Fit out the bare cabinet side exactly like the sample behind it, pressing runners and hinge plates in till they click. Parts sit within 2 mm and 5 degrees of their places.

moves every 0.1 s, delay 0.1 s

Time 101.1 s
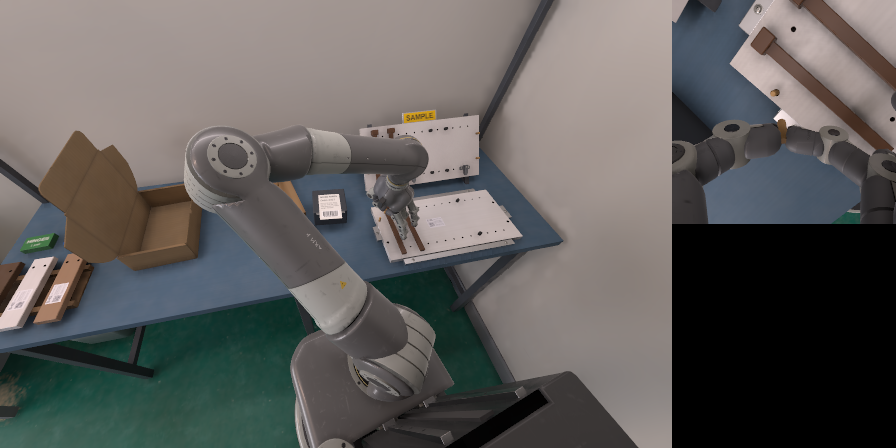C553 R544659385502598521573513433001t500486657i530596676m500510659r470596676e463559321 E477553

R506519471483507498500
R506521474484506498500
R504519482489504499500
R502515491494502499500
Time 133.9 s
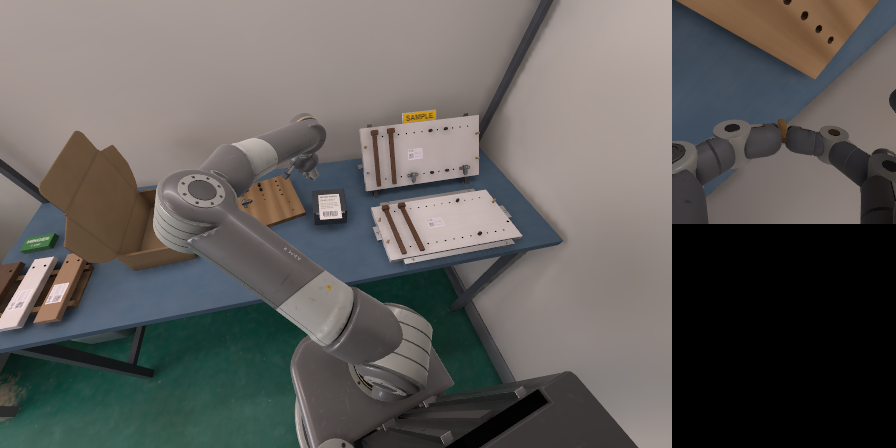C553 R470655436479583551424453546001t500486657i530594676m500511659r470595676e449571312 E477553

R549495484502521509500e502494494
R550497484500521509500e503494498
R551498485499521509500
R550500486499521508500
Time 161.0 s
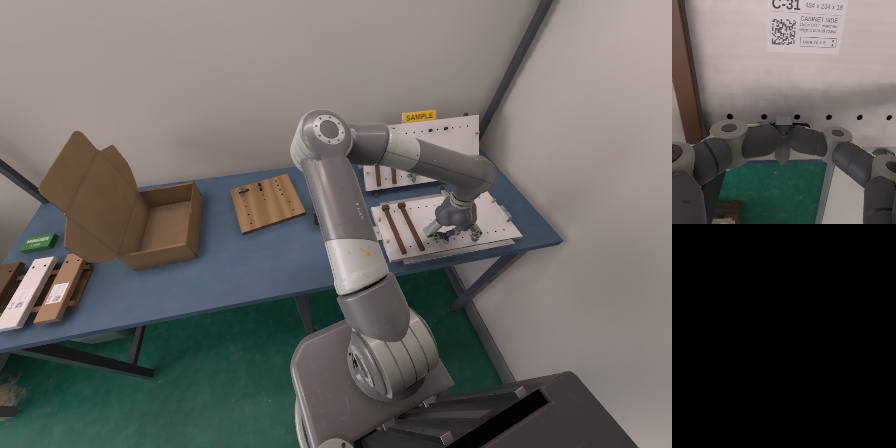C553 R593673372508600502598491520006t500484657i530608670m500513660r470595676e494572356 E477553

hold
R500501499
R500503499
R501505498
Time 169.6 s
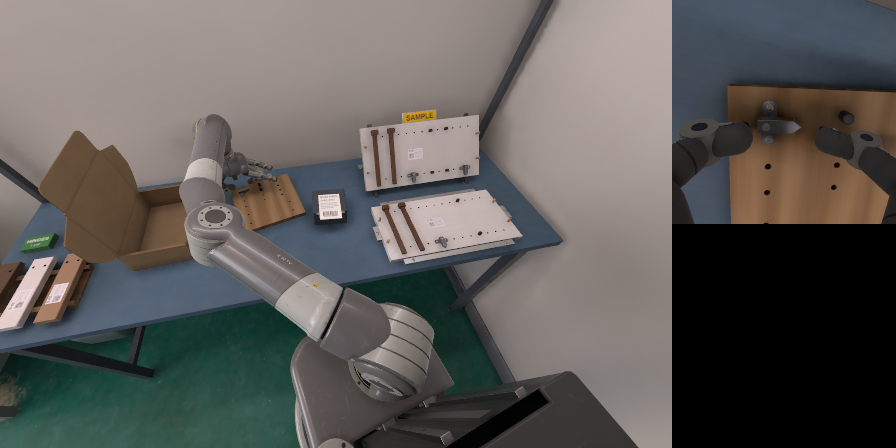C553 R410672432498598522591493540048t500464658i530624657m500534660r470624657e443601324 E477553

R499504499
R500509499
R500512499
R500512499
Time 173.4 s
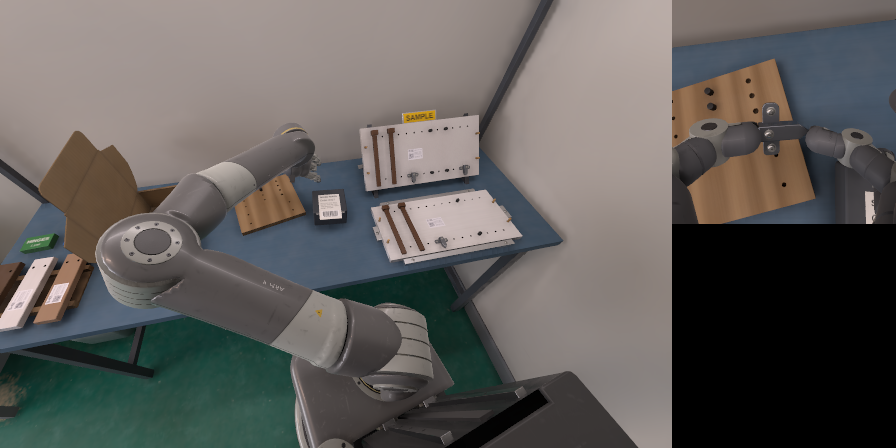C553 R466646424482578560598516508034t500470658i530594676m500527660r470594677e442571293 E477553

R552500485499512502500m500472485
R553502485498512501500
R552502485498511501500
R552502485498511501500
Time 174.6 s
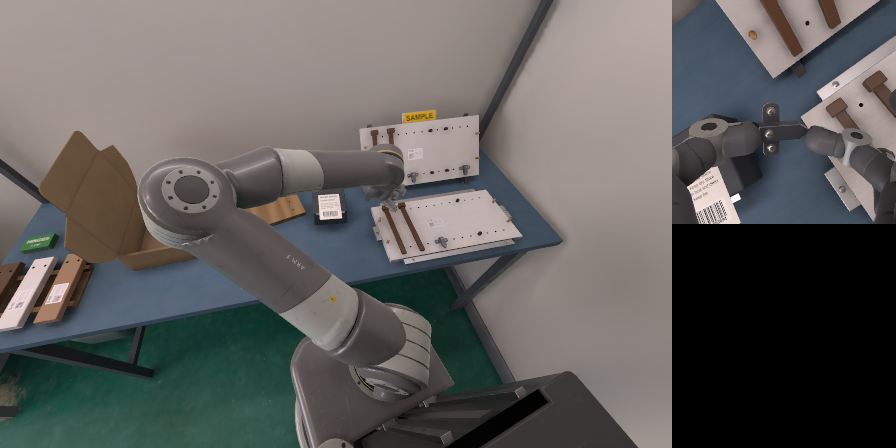C553 R536648403507581558587524457034t500470658i530594676m500527660r470594677e454561309 E477553

R552505485499512500500
R552505485499512500500
R551506485500512500500
R551506485500513500500
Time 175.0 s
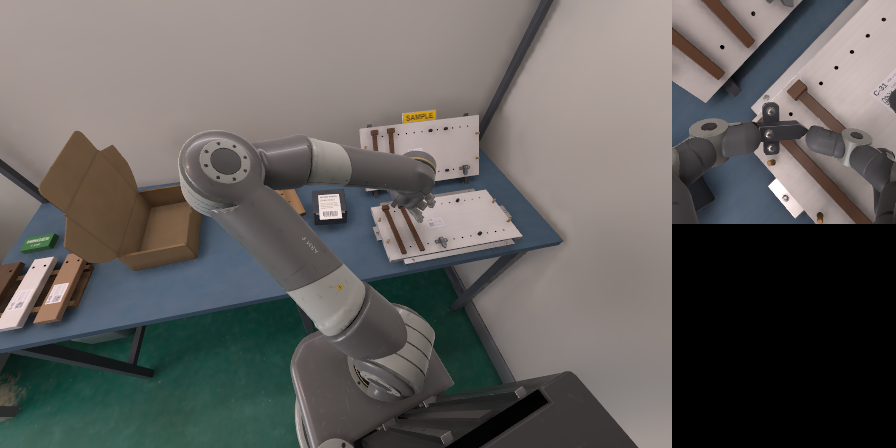C553 R559651396517582555578523441034t500470658i530594676m500527660r470594677e463560321 E477553

R552506485500513499500
R552507486499512500500
R551507487499512501500
R552507487498512501500
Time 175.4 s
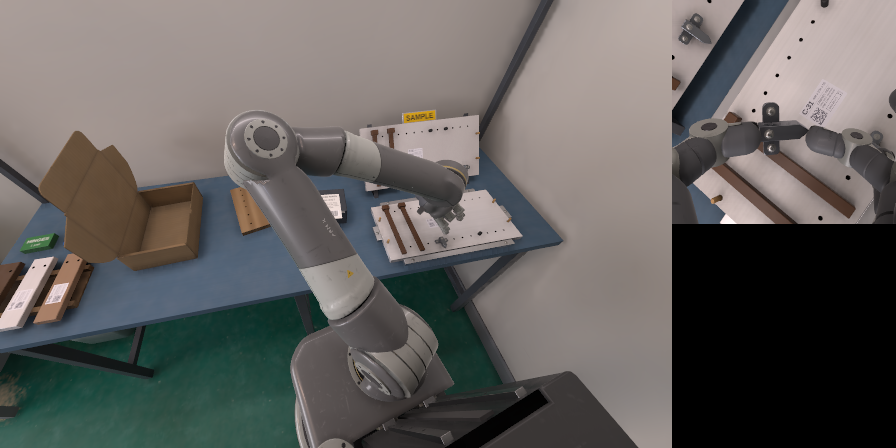C553 R583654389527582551565524428034t500470658i530594676m500527660r470594677e475560335 E477553

R552507487497512501500
R552507488496512503500
R553508490495511504500e544512530
R554509491493511505500e547517529
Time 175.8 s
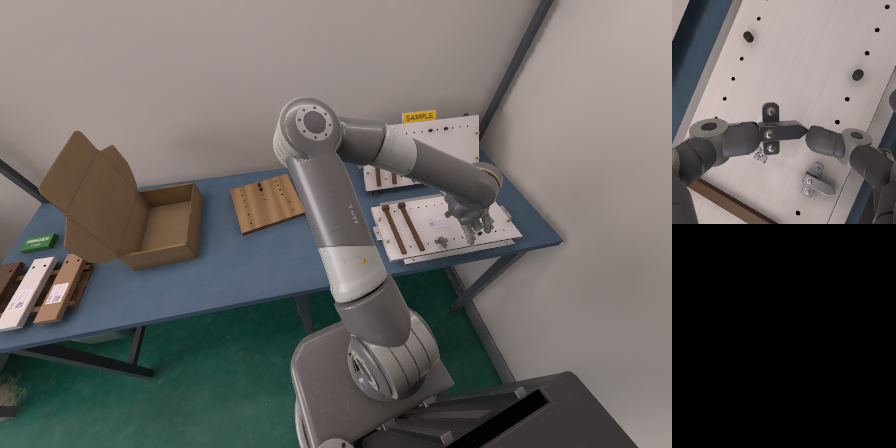C553 R606657384532585542550522416034t500470658i530594676m500527660r470594677e492562348 E477553

R551510494490511508500e550518526
R547510496488510509500e552521523
R543510499486508510500e553524521
R539511500485508511500e554526517
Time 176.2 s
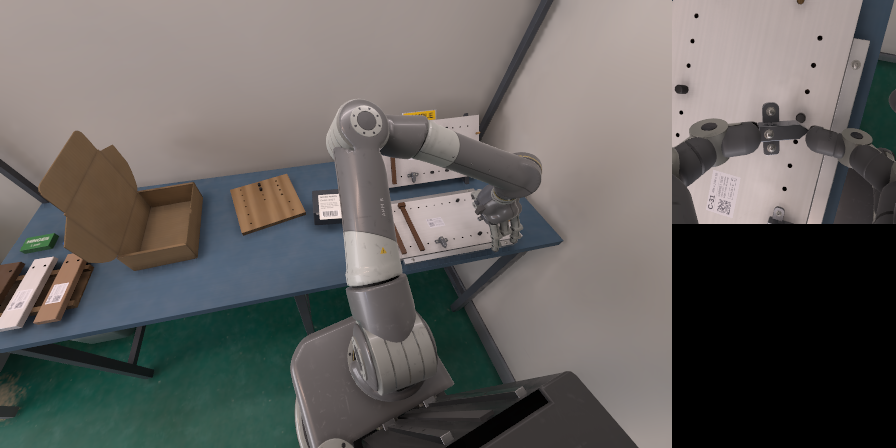C553 R628662380527593524534514407034t500470658i530594676m500527660r470594677e515570360 E477553

R536514500486507510500e554528512
R533517500487506508500
R525517501491505506500
R514515501495503503500
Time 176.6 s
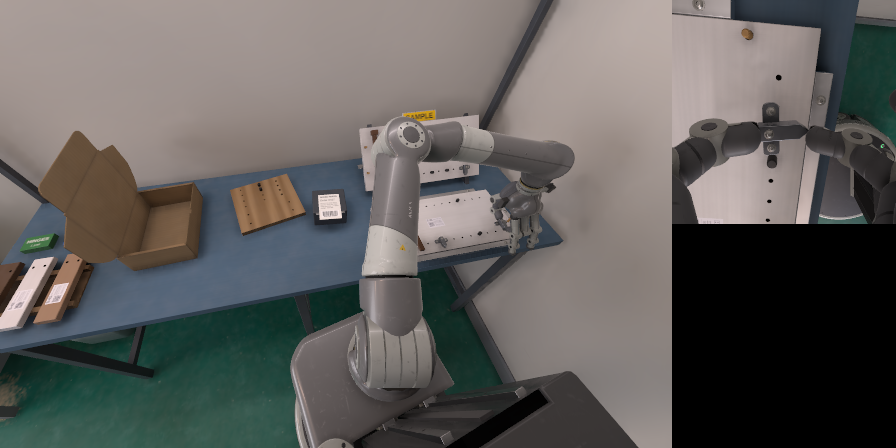C553 R644668379513599500522497402034t500470658i530594676m500527660r470594677e539583366 E477553

R505510500
R501503500500500500500
hold
hold
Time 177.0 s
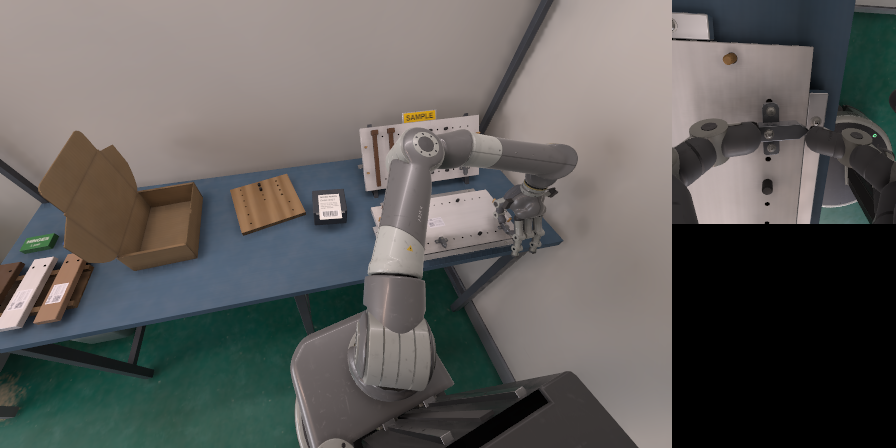C553 R648673379510599495519493402034t500470658i530594676m500527660r470594677e546588366 E477553

hold
hold
R499501501501501496500
R498503502501503491500
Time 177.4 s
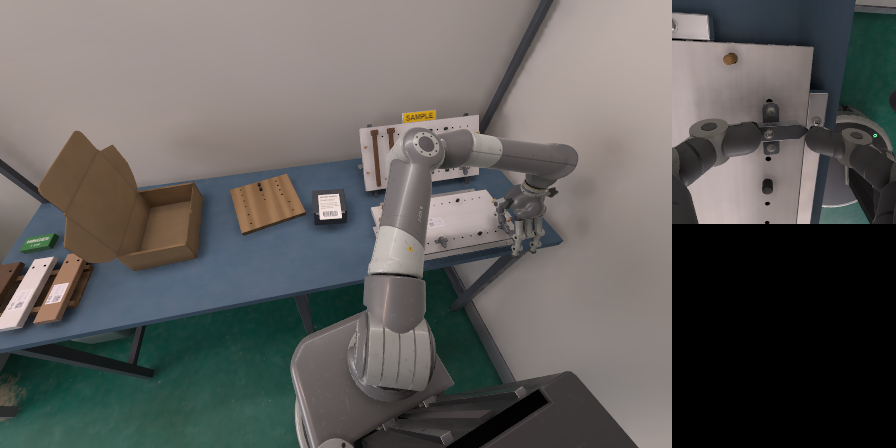C553 R648673379510599495519493402034t500470658i530594676m500527660r470594677e545588366 E477553

R496504502501504491500
R497504501501504493500
R500503499501502495500
R500504500500500498500
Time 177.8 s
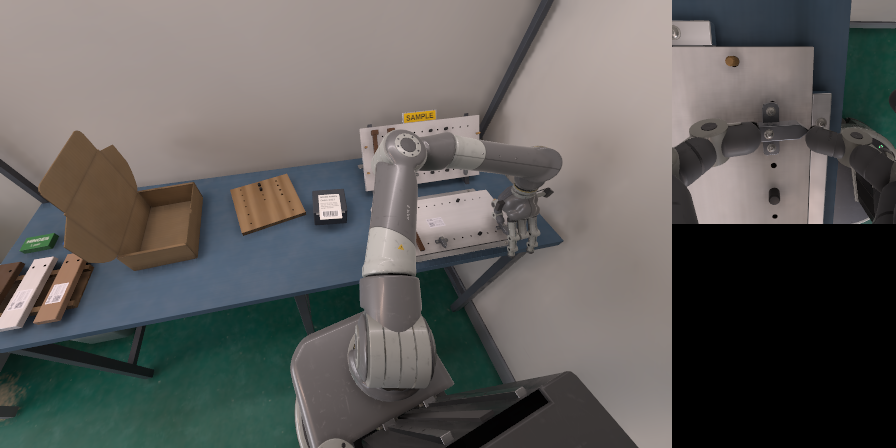C553 R648674380521598496513493401034t500470658i530594676m500527660r470594677e536591369 E477553

R500505500
R500505500
R500505500
R499505500
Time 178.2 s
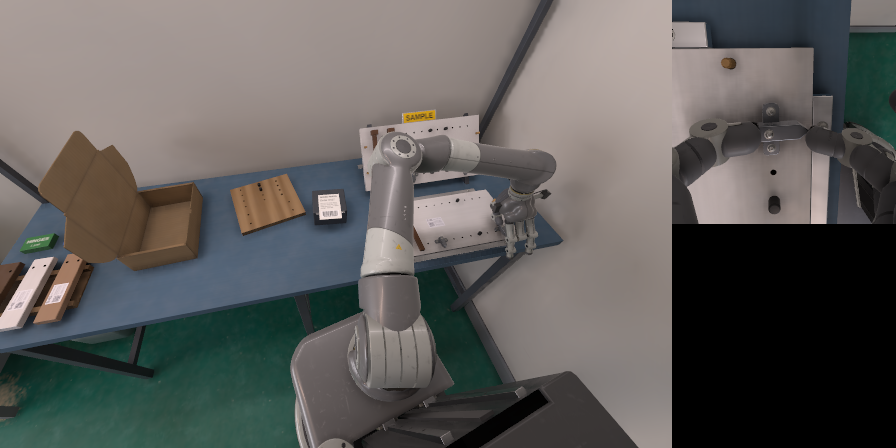C553 R648676380523597496513493401034t500470658i530594676m500527661r470594677e535592369 E477553

hold
hold
R498505501
hold
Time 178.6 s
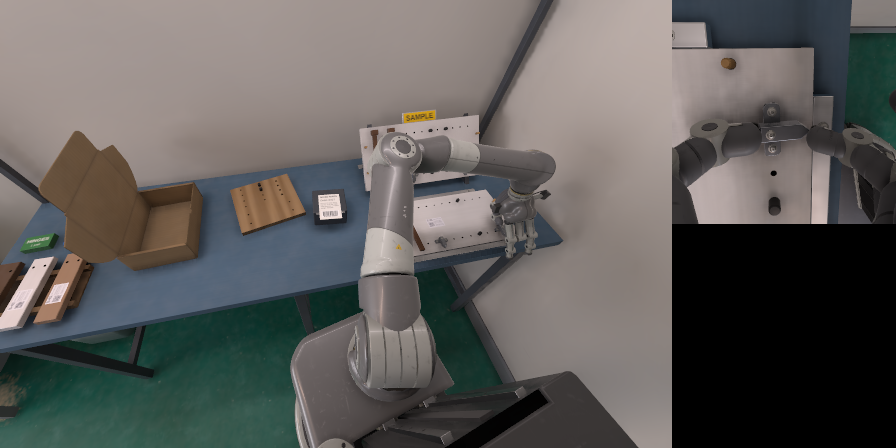C553 R648676380523597496513493401034t500471657i530594676m500528661r470594677e535592369 E477553

R498505499t500516493m500471483
R499505498
R500505499
R502505500
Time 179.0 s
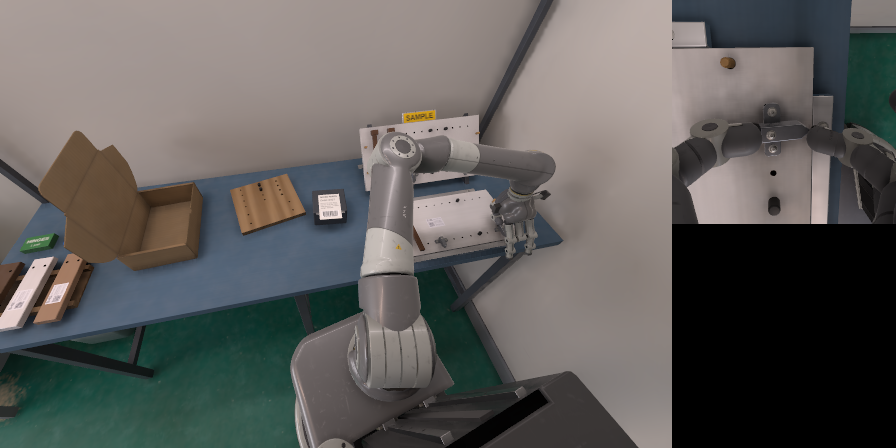C553 R648676380523597497513493401034t500471657i530594676m500528661r470594677e535592369 E477553

R501505501
R501505502
R500505501
R499505500
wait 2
R500500500
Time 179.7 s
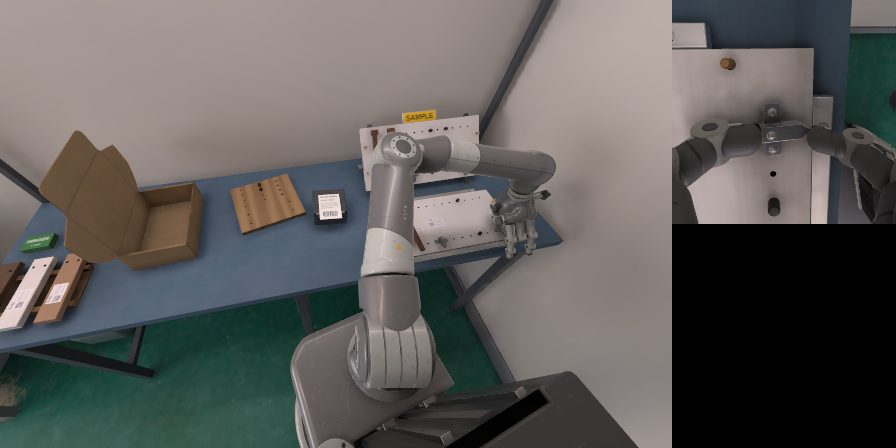C553 R648676380523597496513493401034t500471657i530594676m500528661r470594677e536592369 E477553

R499495500
R499490500
R499488500
R500492500
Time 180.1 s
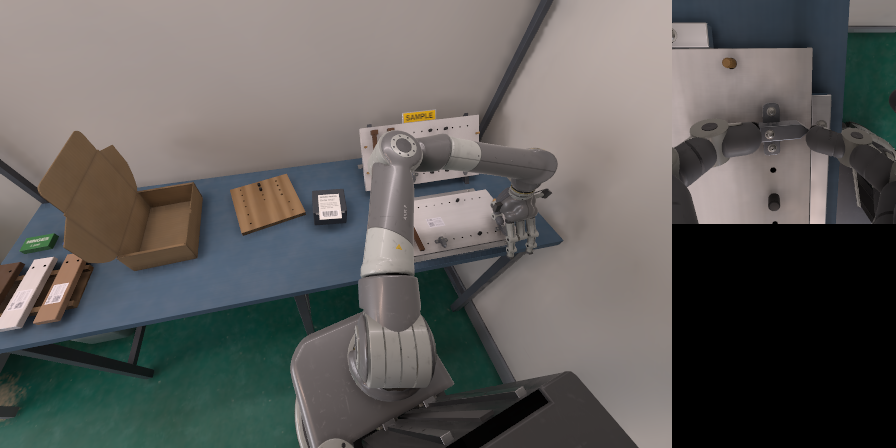C553 R647674380523597496513493401034t500470658i530594676m500528661r470594677e535591369 E477553

hold
hold
hold
R500503500500501501500
R500506500500502502500
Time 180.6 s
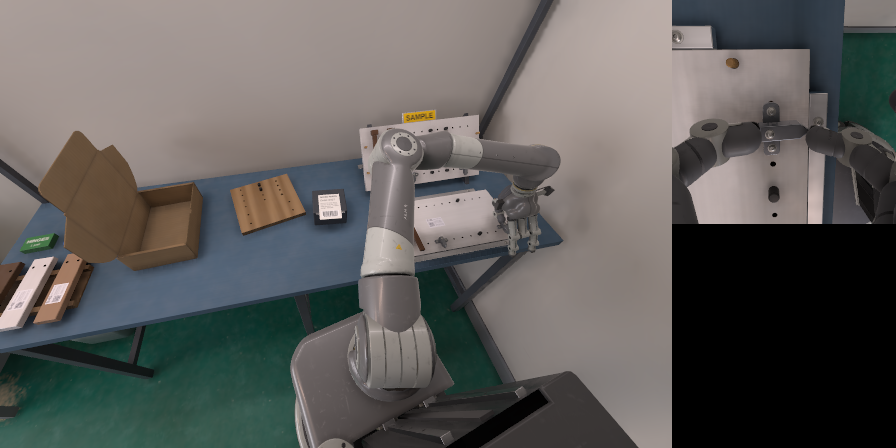C553 R648672380523597496513493401034t500470658i530594676m500528661r470594677e535590369 E477553

R501507500500502501500
R501506499e501507502
R500505500
R499505500
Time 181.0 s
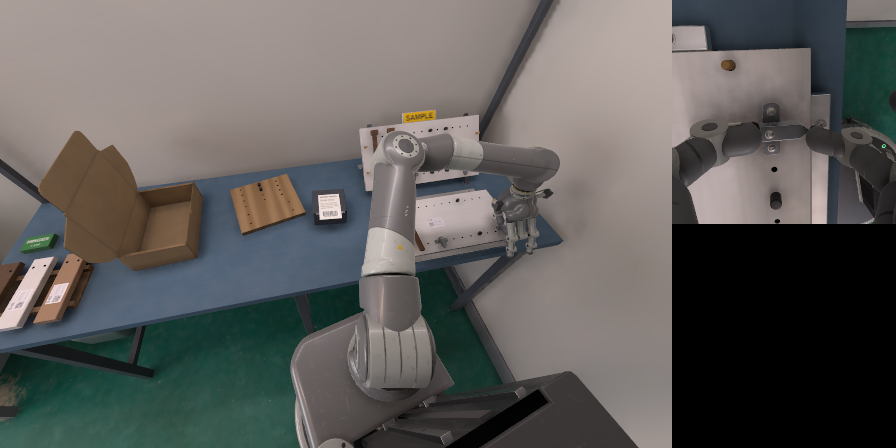C553 R648675380521598495511493401034t500470658i530594676m500528661r470594677e537592369 E477553

R499505500
R500505500
Rm500471482
hold
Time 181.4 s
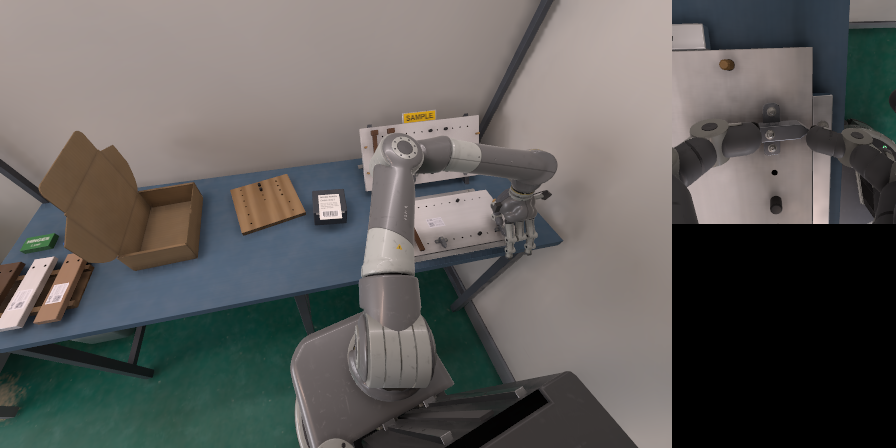C553 R648676380522598496511493401034t500470657i530594676m500528661r470594677e537593369 E477553

hold
R499505500
R498506500
R499506499
R499506498
R500506498
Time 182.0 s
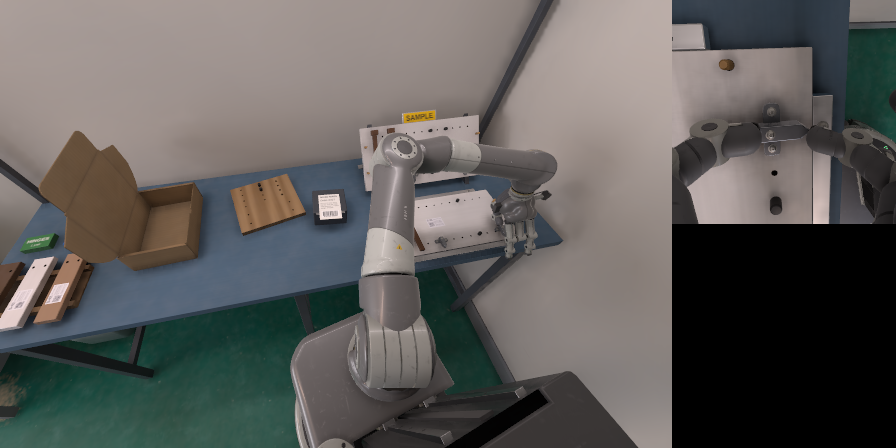C553 R648676380522598496511494401034t500470657i530594676m500528661r470594677e536593369 E477553

R502505500
R501505501
R499503502
hold
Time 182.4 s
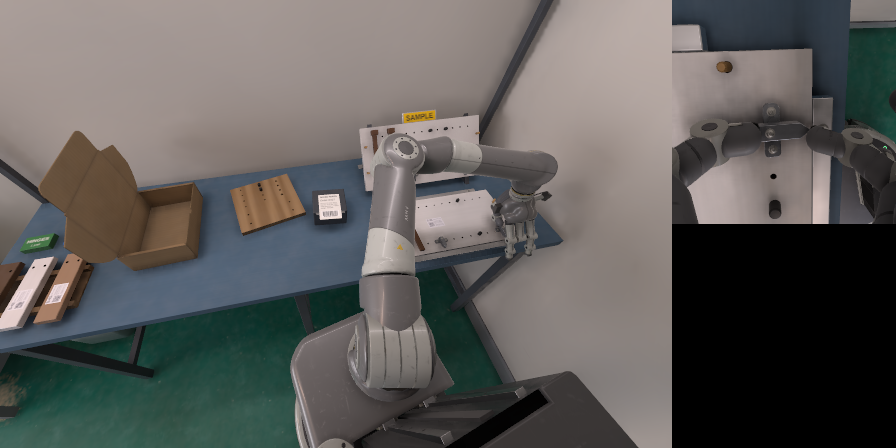C553 R648677380521598496511493401034t500470657i530594676m500528661r470594677e537593369 E477553

R498502501
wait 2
R498503501
Rt500512495m500477487
Rt500504499m500491497
R498504501t500499500m500501500
Rt500497500m500502500
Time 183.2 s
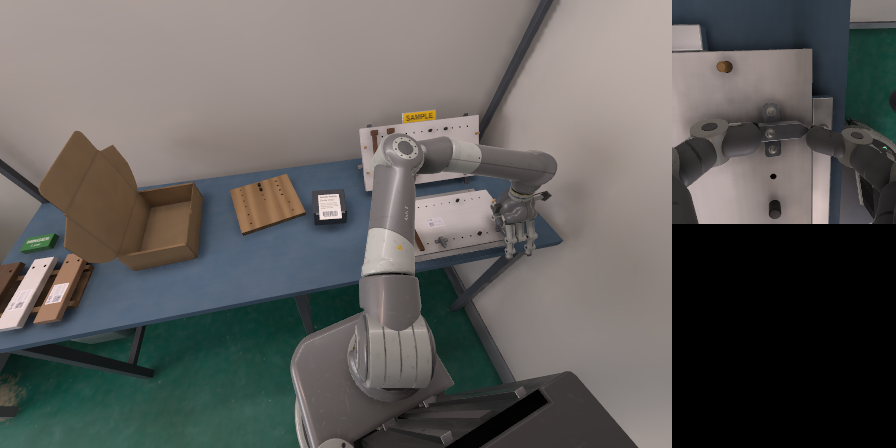C553 R648677380522598496511493401034t500470657i530594676m500528661r470594677e537593369 E477553

Rt500496500m500504500
R500501500t500495500m500505500
R501500499t500495501i500514493m500506500r500515492
Ri500520489m500504499r500522487
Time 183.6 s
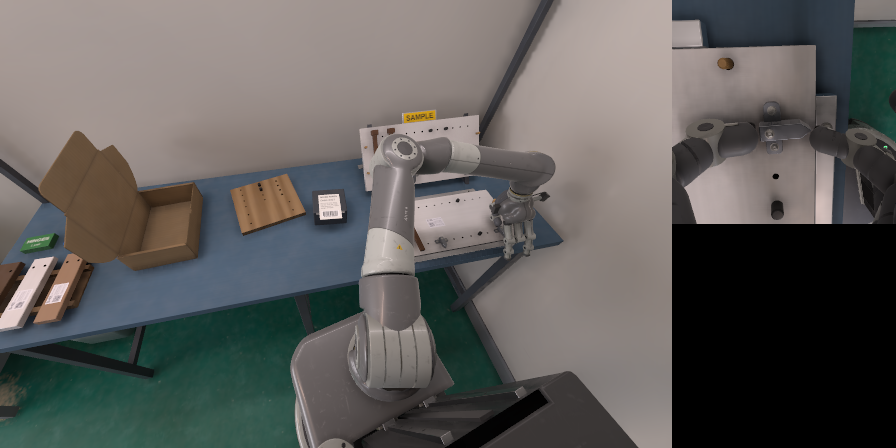C553 R648678380521598495511493401041t500467657i530594676m500531661r470594677e536594369 E477553

Rm500502499r500522486
Ri500515490r500515489
Rt500499500i500512491r500510492
R500495500i500509493r500506495
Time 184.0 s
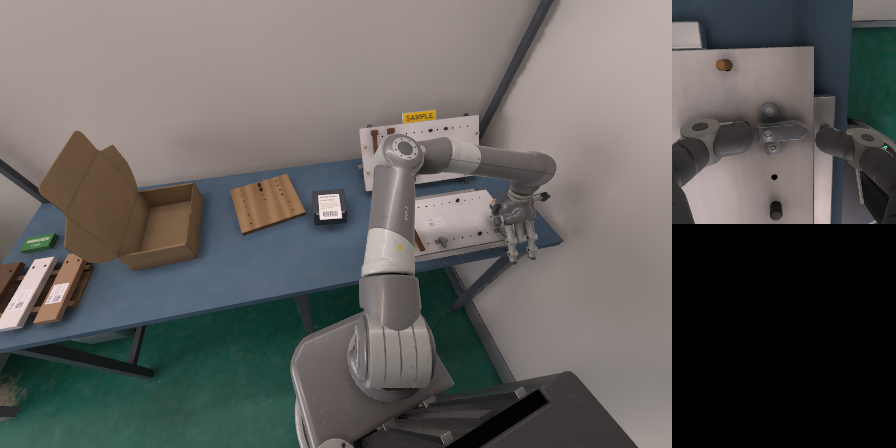C553 R648678380521598495511493401048t500464658i530615665m500535660r470618663e537594369 E477553

R500490500500500501500i500505496r500504497
R500490501501500505500
R501493503502500509500t500504500i500501499m500495500
R502497504503501512500t500511500m500488500
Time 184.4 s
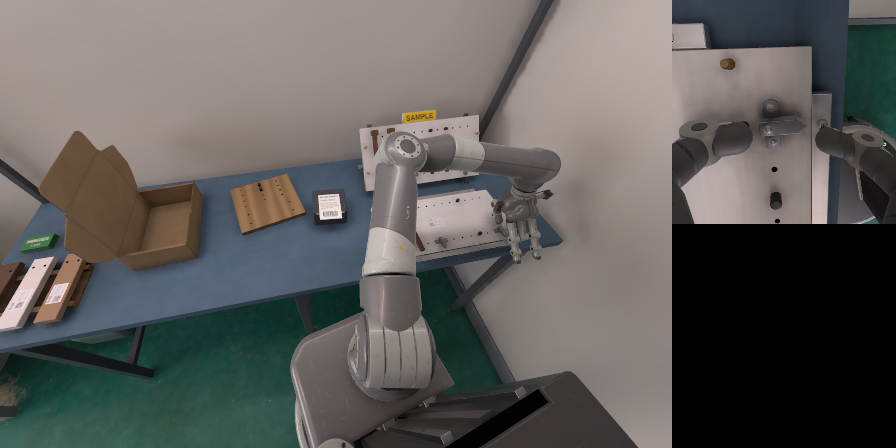C553 R648675380518598496511494401049t500463658i530624657m500535660r470625657e539591368 E477553

R501500505503500512500m500488500
R500500504502500509500t500512500m500488500
R500500502501500506500t500502499m500498499
Rt500506497i500499501m500490495r500497503
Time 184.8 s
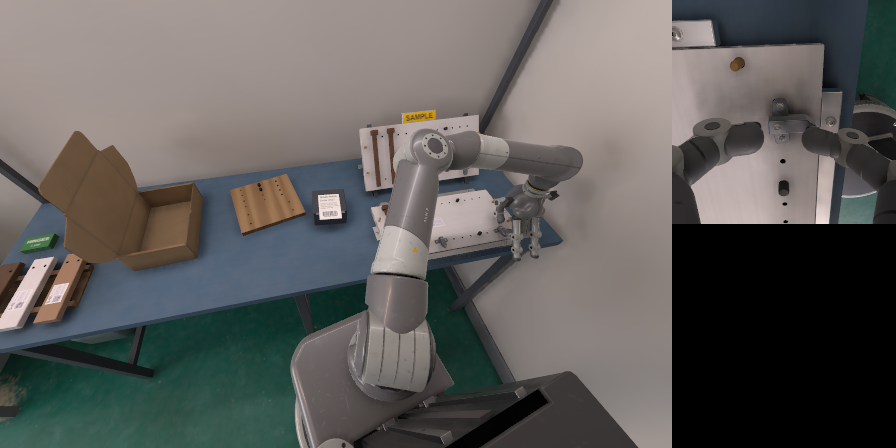C553 R648675382502600499511499401026t500474658i530622659m500523660r470625657e550588365 E477553

Rt500501499i500502498m500497500r500500499
Rt500502500i500503497r500501499
Rt500503501m500500503r500502498
Rt500504501m500499501
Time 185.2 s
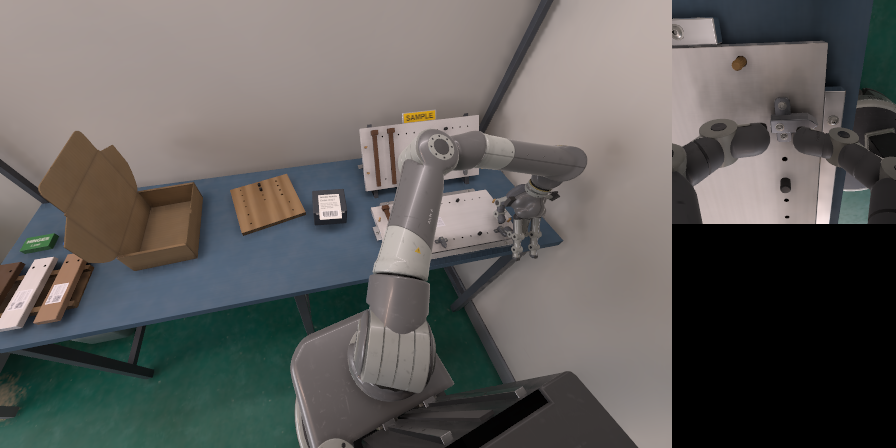C553 R648674382500600500511500401018t500477657i530622660m500518659r470624658e552588364 E477553

Rt500501499i500503497m500498499
Rt500506497i500500499m500489495r500495504
R500502499t500502499i500503497m500496499r500499501
R500506500t500506498i500501499m500492497r500495504
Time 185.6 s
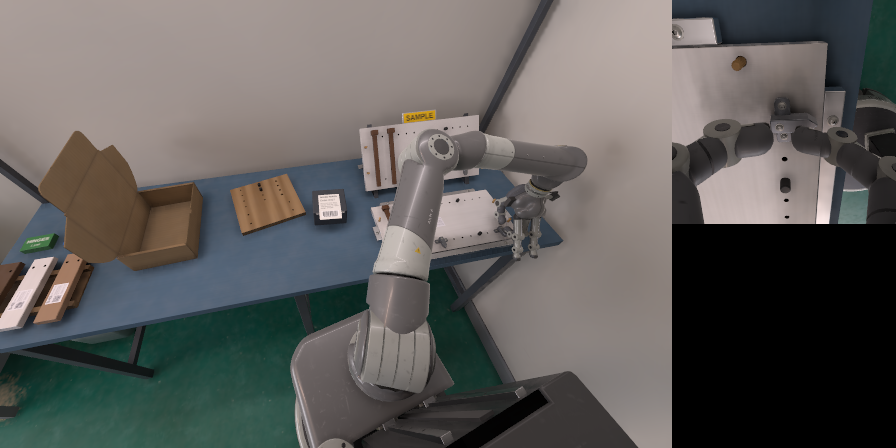C553 R648674382500600500511500401011t500480657i530620661m500514659r470624658e552588365 E477553

R499508500t500499502i500505496m500506503r500503498
R500508500
R500507500
R500509500i500504496
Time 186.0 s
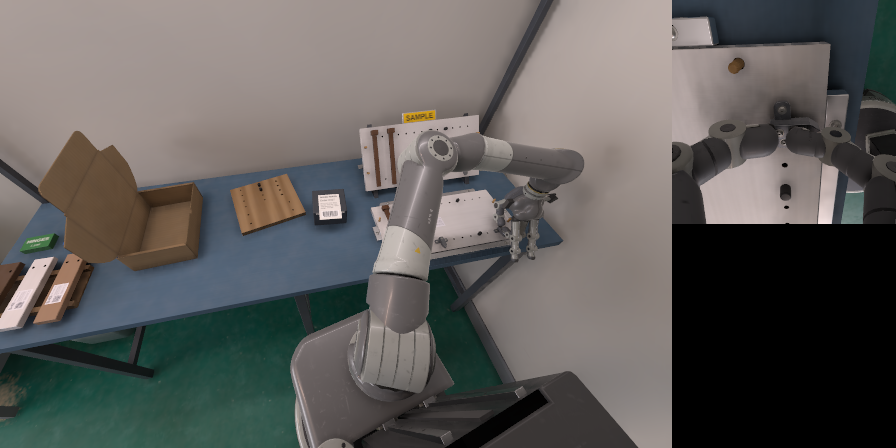C553 R648677382500600500511500401005t500483656i530621660m500512658r470624657e552589365 E477553

R500512499m500506503
R500515499t500496503i500503497m500507504
R500516499t500495504i500504496m500507505
Rt500495505m500508506
